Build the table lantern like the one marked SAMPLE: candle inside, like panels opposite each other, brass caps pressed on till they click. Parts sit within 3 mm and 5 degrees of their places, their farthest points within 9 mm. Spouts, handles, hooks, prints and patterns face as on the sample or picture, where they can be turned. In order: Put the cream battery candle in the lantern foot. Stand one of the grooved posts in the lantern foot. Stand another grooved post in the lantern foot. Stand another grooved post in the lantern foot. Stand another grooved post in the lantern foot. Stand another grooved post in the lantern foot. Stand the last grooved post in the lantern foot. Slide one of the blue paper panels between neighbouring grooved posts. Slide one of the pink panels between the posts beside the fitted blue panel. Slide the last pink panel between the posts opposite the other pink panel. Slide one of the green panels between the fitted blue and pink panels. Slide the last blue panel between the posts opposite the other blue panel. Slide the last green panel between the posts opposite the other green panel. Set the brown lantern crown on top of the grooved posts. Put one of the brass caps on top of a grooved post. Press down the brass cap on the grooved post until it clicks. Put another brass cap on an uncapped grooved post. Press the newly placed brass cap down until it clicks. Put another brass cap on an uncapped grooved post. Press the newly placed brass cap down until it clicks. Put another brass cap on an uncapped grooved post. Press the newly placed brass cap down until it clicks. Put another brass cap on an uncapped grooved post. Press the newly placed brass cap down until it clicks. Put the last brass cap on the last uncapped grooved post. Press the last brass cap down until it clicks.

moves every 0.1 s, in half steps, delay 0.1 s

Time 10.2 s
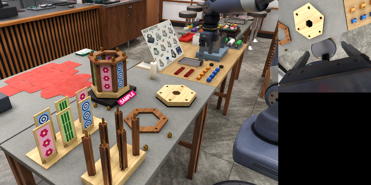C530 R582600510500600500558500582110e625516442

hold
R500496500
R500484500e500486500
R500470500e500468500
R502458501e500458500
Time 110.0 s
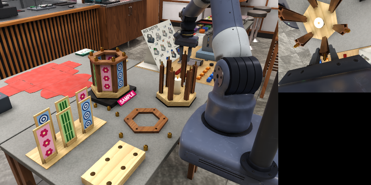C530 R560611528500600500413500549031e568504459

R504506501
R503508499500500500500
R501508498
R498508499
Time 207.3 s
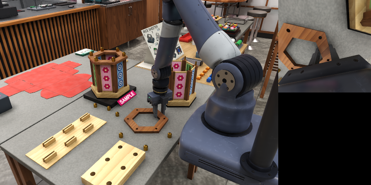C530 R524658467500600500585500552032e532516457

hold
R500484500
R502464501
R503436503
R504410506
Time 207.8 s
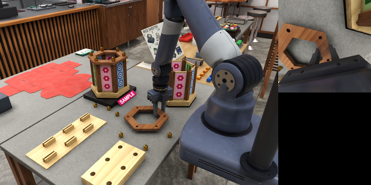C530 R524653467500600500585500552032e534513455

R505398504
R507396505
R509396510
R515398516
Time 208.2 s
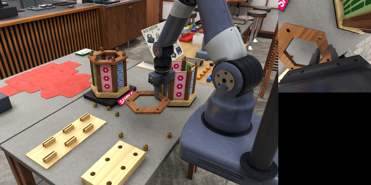C530 R525631469499600501585500552032e545498441

R524400528500502500500
R531408537
R533416543
R534424545
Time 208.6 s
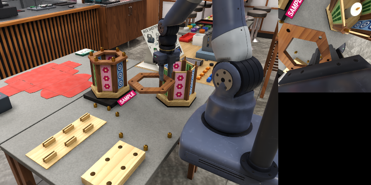C530 R530610475499600501586500552032e558489428

R540442552
R548466559
R557482569
R563488577
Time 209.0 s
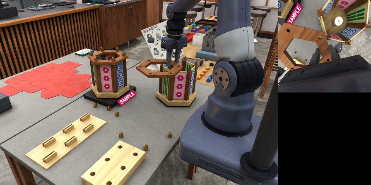C530 R540600487500600500586500552032e564487426

R566492581
R566494581
R566494581502502501500
R564494578
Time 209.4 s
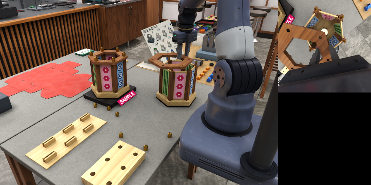C530 R554598505499600500586500552032e568490436

R555502568
R544512553
R525518531
R511518515
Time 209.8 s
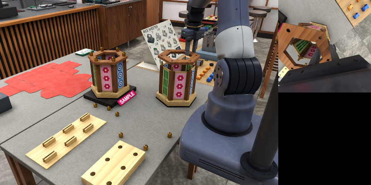C530 R565599518499600501586500551032e571495446

R503512503
R500506500
hold
hold
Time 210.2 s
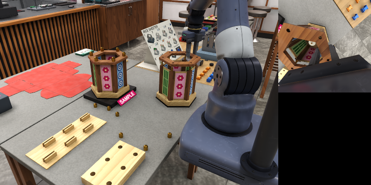C530 R566602520500600501586500551032e572496449

hold
R501498498
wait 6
R499498497
hold
hold
hold
R498504499
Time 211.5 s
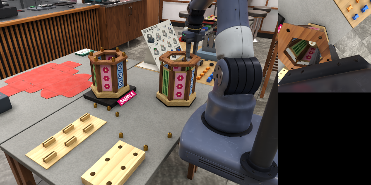C530 R566602520500600501586500551032e572496449

R498508499498500499500
R498512499
R500514500
R501512498
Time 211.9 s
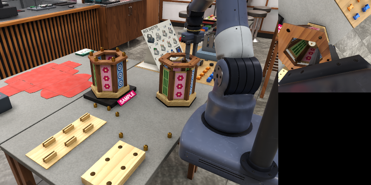C530 R565604520500600500586500551032e571497450

R501510498
hold
hold
R501498498
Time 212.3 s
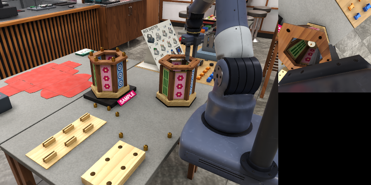C530 R566606520500600501586500551032e571498451

hold
R501500498
R501502498
R501506498
R501510498
R501514498
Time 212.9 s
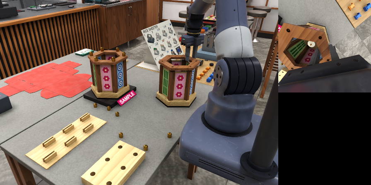C530 R566608520500600500586500551032e571498452

R499512497
R498508499
hold
hold
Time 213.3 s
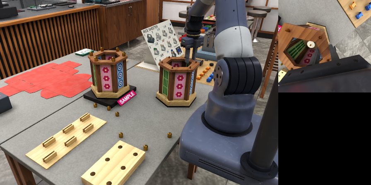C530 R565610520500600500586500551032e571499453

R501502498
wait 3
R501502496503502499515
hold
hold
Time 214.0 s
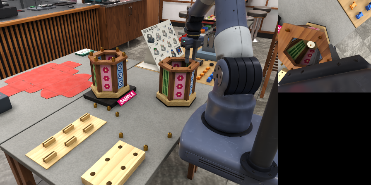C530 R566610519500600500586500550038e571499453

hold
hold
hold
R501482498
R497464497
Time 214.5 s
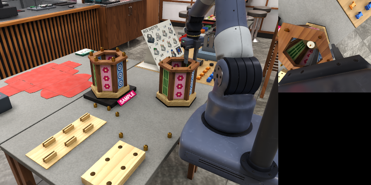C530 R566610519500600501586500550047e571499453

R485446490
R467440481
R442456467
R420484452
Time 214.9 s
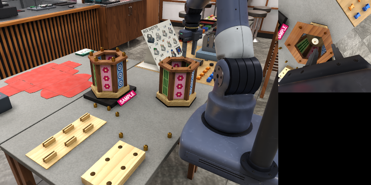C530 R561599517500600501586499550047e570495447

R407502445
R404510444498500499495
R407512447
R405512447
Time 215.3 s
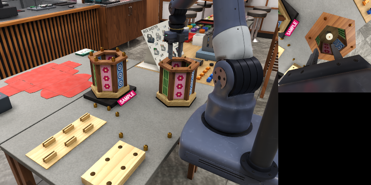C530 R541599505501600500586499550042e563492440

R405514447
R405518447
R410532449
R416546451
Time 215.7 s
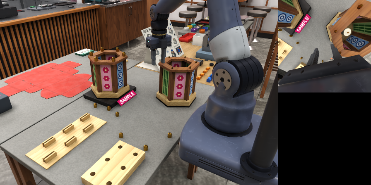C530 R520603494501600500586499550042e555492437

R423560456
R428568460
R428572458
R430570460
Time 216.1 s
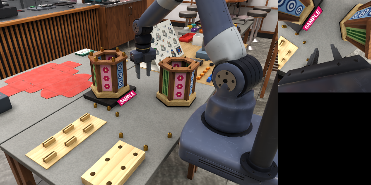C530 R503617484501600500586499550042e543497439

R430570460
R430572458
R428574458
R431570461
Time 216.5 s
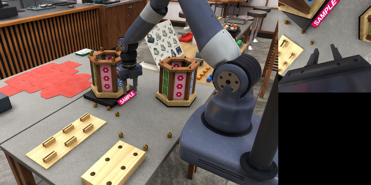C530 R487633475501600500586499550042e529507441

R440564466
R451556471
R468540482
R485524490
